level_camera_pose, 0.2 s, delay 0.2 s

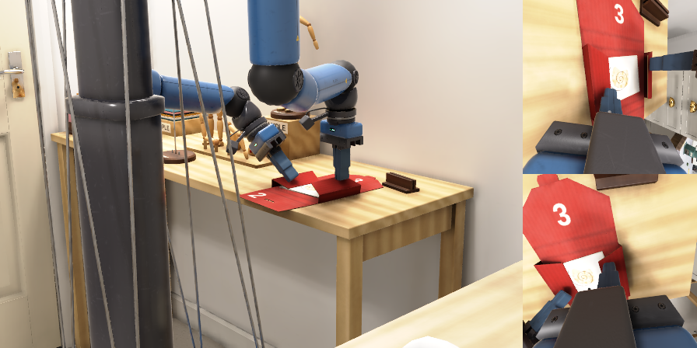R 176 422 1610, 3 100 2, 56 0 -83, 0. L 62 439 1675, 59 75 -29, 28 -53 -80, 0. Base. Camera 470, -1 25 97, 100 2 0
R544605652503600502556500417000 L515610669559575471528447420000 B500500500

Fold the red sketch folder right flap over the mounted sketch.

R542609656499600506559505419038 L516611669558576471528448420000
